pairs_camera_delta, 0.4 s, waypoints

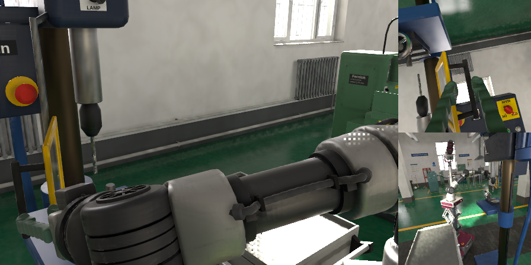R -216 120 491, -63 13 77, -74 19 -64, 23. Camera 1612, 0 -96 -30

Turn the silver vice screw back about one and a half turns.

position x=+74 y=-41 z=+42 rotation rx=-3.5 ry=-4.4 rz=-2.3
